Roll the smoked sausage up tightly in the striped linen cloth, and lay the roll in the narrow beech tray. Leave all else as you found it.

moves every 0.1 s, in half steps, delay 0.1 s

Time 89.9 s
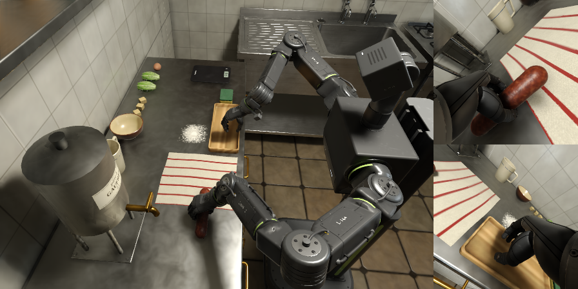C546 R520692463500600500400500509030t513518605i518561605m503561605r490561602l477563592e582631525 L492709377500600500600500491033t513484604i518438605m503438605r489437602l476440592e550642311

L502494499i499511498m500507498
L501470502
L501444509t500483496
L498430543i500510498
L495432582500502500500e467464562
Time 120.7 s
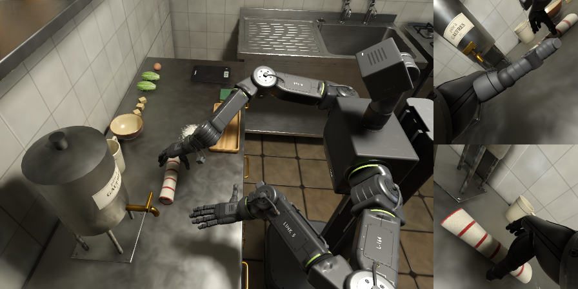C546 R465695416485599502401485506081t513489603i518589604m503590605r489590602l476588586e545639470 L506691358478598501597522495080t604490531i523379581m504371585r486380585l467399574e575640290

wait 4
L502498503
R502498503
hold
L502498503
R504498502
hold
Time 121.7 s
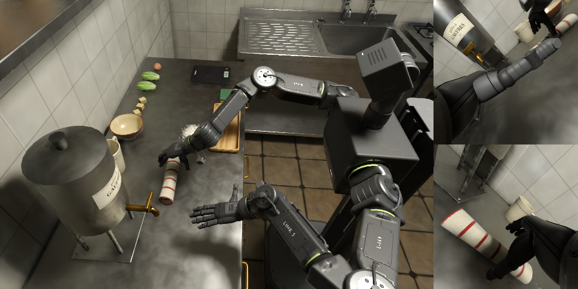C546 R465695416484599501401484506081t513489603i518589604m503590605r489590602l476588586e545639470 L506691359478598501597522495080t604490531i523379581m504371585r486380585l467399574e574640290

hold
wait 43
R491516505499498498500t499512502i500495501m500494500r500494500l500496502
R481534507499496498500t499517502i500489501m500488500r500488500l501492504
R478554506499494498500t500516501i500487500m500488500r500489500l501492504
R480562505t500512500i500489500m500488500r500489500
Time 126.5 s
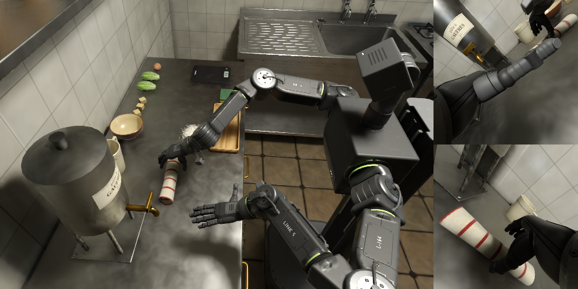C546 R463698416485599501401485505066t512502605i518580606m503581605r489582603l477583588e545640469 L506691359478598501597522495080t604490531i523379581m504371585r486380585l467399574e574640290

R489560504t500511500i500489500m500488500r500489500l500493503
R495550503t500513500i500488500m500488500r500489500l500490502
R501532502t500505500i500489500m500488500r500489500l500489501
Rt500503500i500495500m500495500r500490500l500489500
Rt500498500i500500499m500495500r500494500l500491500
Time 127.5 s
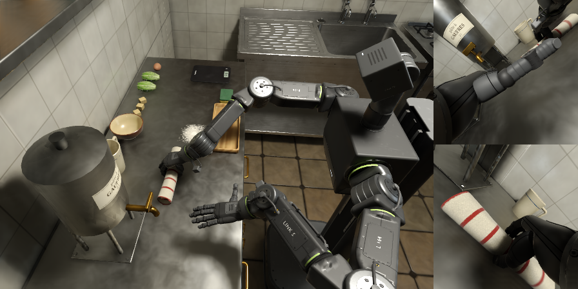C546 R461708417485599501401485503040t513512604i518565605m503564605r489563603l477562592e544648467 L506690359478598501597522495080t604490531i523379581m504371585r486380585l467399574e574640290

Ri500489499m501495499r501497499l500498500
hold
Rt500507500i500497500m500498500r500499500l500499500
Rt500514498i499493499m500496499r500498500
Rt501521496i499490498m500494499
R503490501r500497499
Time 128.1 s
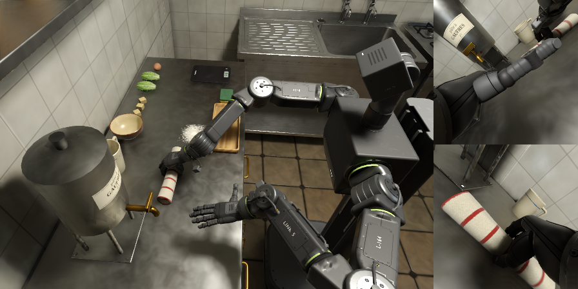C546 R461708417485599501401485503040t513512605i517565605m503564605r489563602l477562592e544648467 L506690359478598501597522495080t604490531i523379581m504371585r486380585l467399574e574640290

R503468501
R504438502498500501500
R505404509
R517390525
R534392554499500498500t499507500i500498500m500498500r500496500
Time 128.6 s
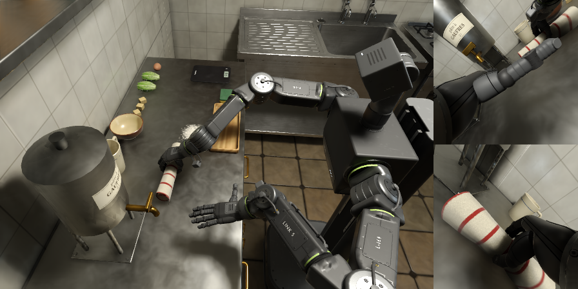C546 R461700417485599500401485503040t514512605i517565605m503564605r489563602l477561592e544644468 L506691359478598502597522495080t604490531i523379581m504371585r486380585l467399574e574640290

R553416585500498496500t500514498i500494499m500496499
R566446612500498493500t500521496i500490499m500494499
R574470626499498491500
R578486633499498491500e559474628
R581492633501498490500t500522495i500489498l500499500e569478624
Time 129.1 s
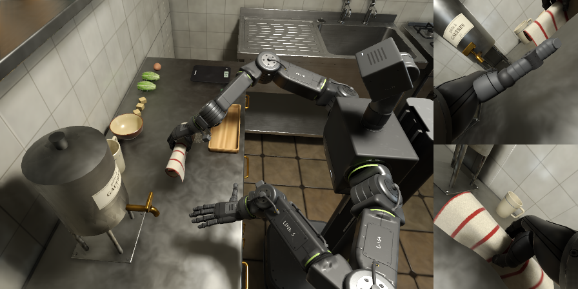C546 R472687436488599500401488502040t514512605i517565606m503564606r489562603l477561592e552632491 L506691359478598502597522495080t604490531i523379581m504371585r486380585l467399574e574640290

R581494633501498490500
R583494632500498488500
R581496633498498489500
R581496633498498489500
R581496633499498491500
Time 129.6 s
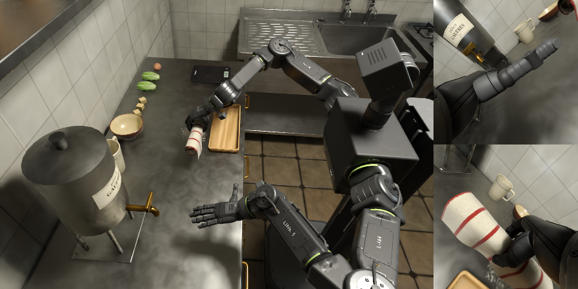C546 R487686462494600499400494501040t514513605i517566605m503564606r489562603l477560592e568631514 L506690359478598502597522495080t604490531i523379581m504371585r486380585l467399574e575640290

R580498632501498490500
R578504628501498490500
R569518613e589526561
R552538583
R532546551
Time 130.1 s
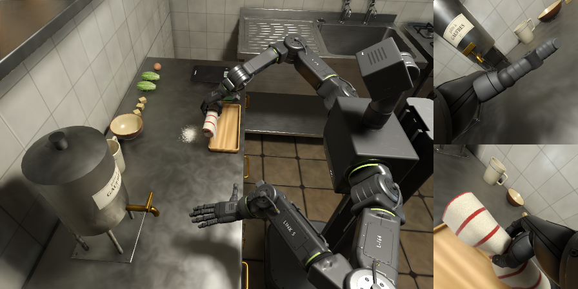C546 R501688485498600499400498500041t514512605i517566605m503565606r489563603l477560592e587636529 L507690359478598501597522495080t604490531i523379581m504371585r486380585l467399574e574640290

R516538523501500497500
hold
hold
hold
hold
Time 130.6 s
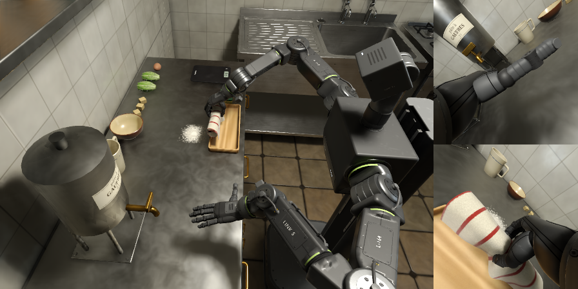C546 R503693488500600499400500500040t514513605i517566605m503564606r489562603l477560592e589638530 L506690359478598501597522495080t604490531i523379581m504371585r486380585l467399574e574640290

hold
hold
R502496499
hold
hold
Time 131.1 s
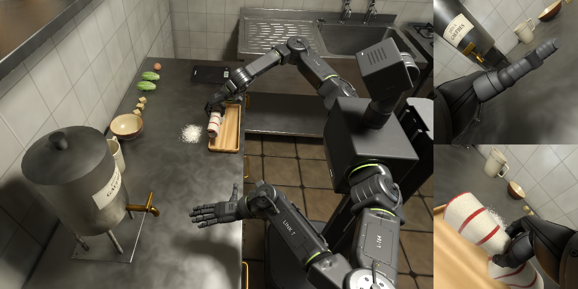C546 R503693488500600499400500500040t514513604i517566605m503564606r489562603l477560592e589638530 L506690359478598501597522495080t604490531i523379581m504371585r486380585l467399574e574640290

hold
hold
hold
hold
hold
hold
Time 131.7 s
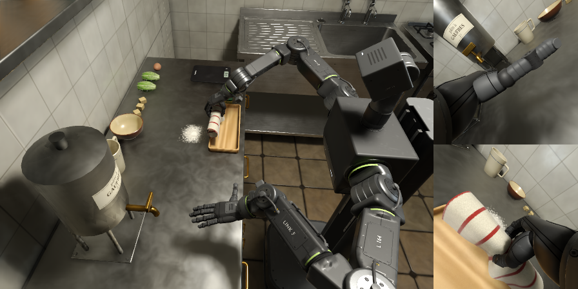C546 R503693488500600499400500500040t514513604i517566605m503564606r489562603l477560592e589638530 L506690359478598501597522495080t604490531i523379581m504371585r486380585l467399574e574640290

hold
hold
hold
hold
hold
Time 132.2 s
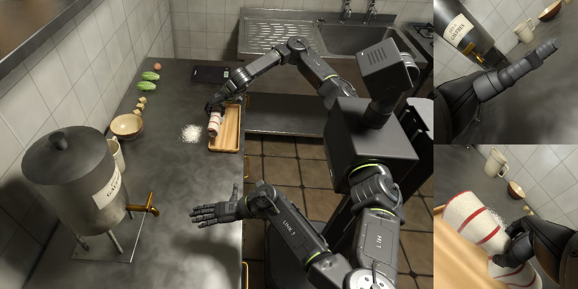C546 R503693488500600499400500500040t514513605i517566605m503564606r489562603l477560592e589638530 L506690359478598501597522495080t604490531i523379581m504371585r486380585l467399574e574640290

hold
hold
hold
R502516499
R501534497500498500500
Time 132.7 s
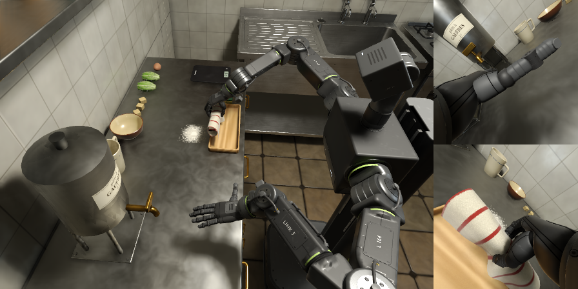C546 R503693488500600499400500500040t514513605i517566605m503564606r489562603l477560592e589638530 L506690359478598501597522495080t604490531i523379581m504371585r486380585l467399574e574640290

R507544496
R516542495
R526532496
R533526497
R535522496
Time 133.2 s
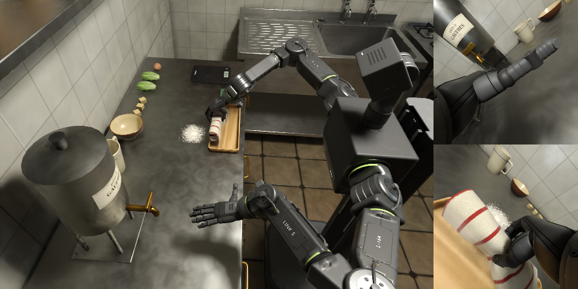C546 R505701488500600500400500499040t514513604i517566605m503564606r489562603l477560592e589641531 L506690359478598501597522495080t604490531i523379581m504371585r486380585l467399574e574640290

R535522496
R535520496
R533518497
R533512497
R531508498
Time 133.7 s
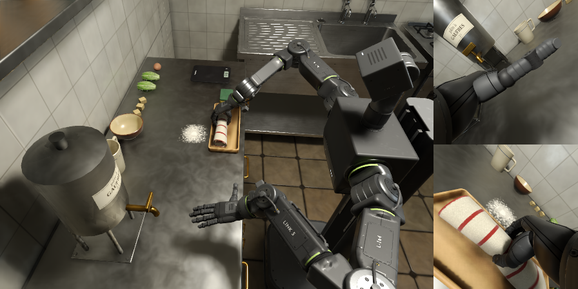C546 R510705487500600500400500499040t514513604i517566605m503565606r489562603l477560592e592644533 L506690359478598501597522495080t604490531i523379581m504371585r486380585l467399574e574640290

R531508498
R530510499
R523510500
hold
hold
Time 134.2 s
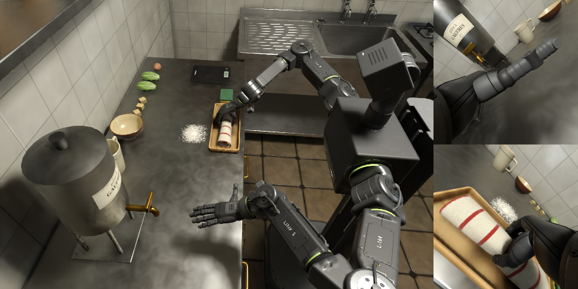C546 R515705486499600500400499499040t514513604i517566605m503565606r489563603l477560592e596645534 L507690359478598501597522495080t604491531i523379581m504371585r486380585l467399574e574640290

Rr501496499
hold
Rr501497499
hold
hold
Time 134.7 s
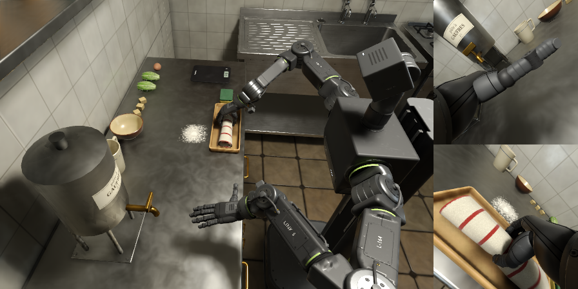C546 R516705486499600500400499499040t514513604i517566605m503565606r489563602l477560592e597645535 L507690359478598501597522495080t604490531i523379581m504371585r486380585l467399574e574640290

Rr500498500
R501498502500500500500
hold
hold
Rr500497499
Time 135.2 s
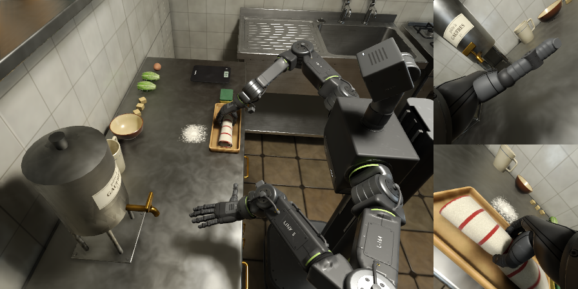C546 R516705486499600499400499499040t514513604i517566605m503565606r489563602l477560592e597645535 L506690359478598501597522495080t604491531i523379581m504371585r486380585l467399574e574640290

R503498501
hold
R502496499
Rr500498500
hold
hold
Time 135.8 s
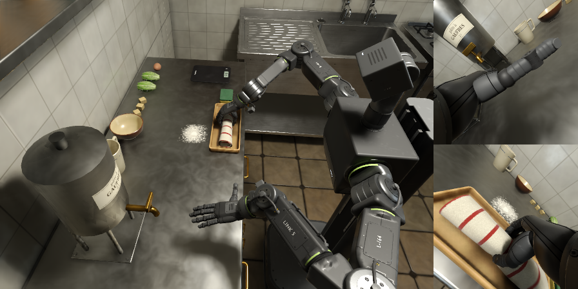C546 R516705487499600499400499499040t514513604i517566605m503565606r489563602l477560592e597645535 L506690359478598501597522495080t604490531i523379581m504371585r486380585l467399574e574640290

R503498501
hold
hold
R502500499t500519496i500490498l500501500
Rt500509499i500496500m500499499r500503500l500506501
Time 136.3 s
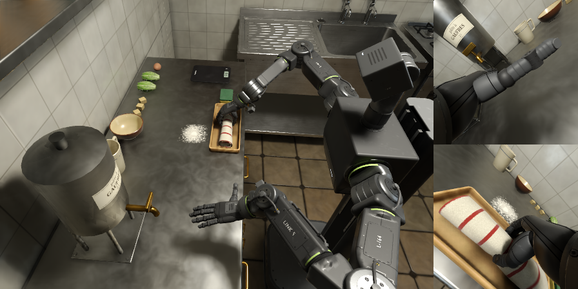C546 R516705487499600499400499499040t514513604i517566605m503565606r489563602l477560592e597645535 L506690359478598501597522495080t604491531i523379581m504371585r486380585l467399574e574640290

Rt499496500i500506500m500507499r500510500l500512500
Rt499489500i500510500m500511499r500513500l500516498
Rt499487500i500511500m501511500
Rt500491500i500506500m501506500
Rt500497500
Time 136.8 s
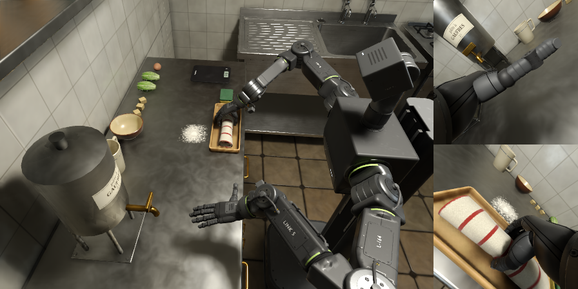C546 R516705487499600499400499499063t513502605i517577605m504577605r489576602l477578590e597645535 L506690359478598501597522495080t604490531i523379581m504371585r486380585l467399574e574640290

hold
R503492501
R503480501502500499500
R504456500
R506424499
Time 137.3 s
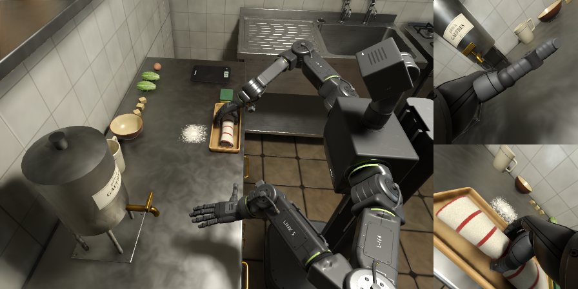C546 R516703487499600500400499499063t513502605i517577605m504577605r489577602l477578590e597645535 L506690359478598501597522495080t604491531i523379581m504371585r486380585l467399574e574640290

R517398497
R535386496
R551392496
R558412496
R553436495
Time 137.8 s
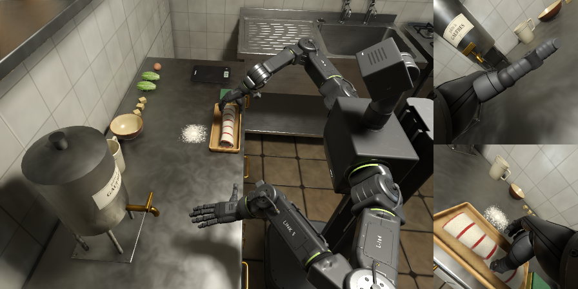C546 R522684486499600500400499499063t513502605i517577605m504577605r489577602l477578590e603642536 L506690359478598501597522495080t604490531i523379581m504371585r486380585l467399574e574640290

R536462497
hold
hold
hold
hold
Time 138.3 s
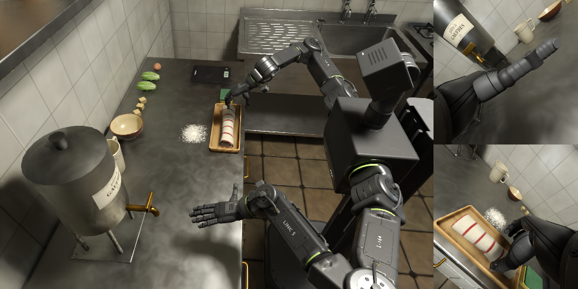C546 R526679486500600500400500499063t513502605i517577605m504577605r489577602l477578590e606642537 L506690359478598501597522495080t604491531i523379581m504371585r486380585l467399574e574640290

hold
hold
hold
R502498496
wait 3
R502500499
hold
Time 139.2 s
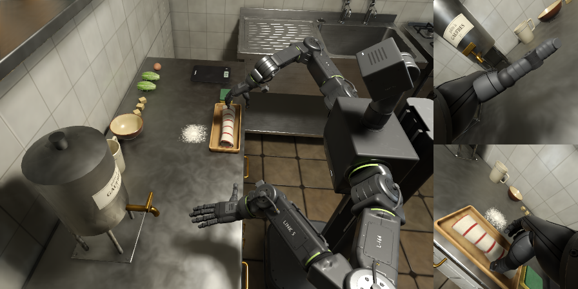C546 R526679486500600500400500499063t513502605i517577605m504577605r489577602l477578590e606642537 L506690359478598501597522495080t604491531i523379581m504371585r486380585l467399574e574640290

hold
hold
R502498499
hold
hold
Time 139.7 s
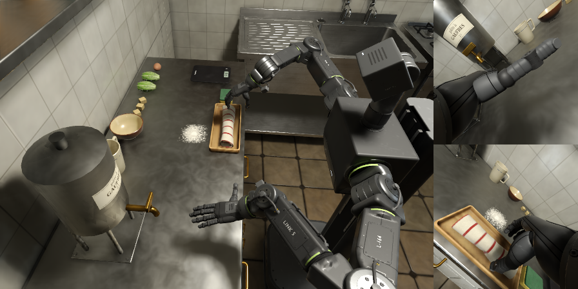C546 R526679485500600500400500499063t513502605i517577605m504577605r489577602l477578590e606642537 L506690359478598501597522495080t604490531i523379581m504371585r486380585l467399574e574640290

done
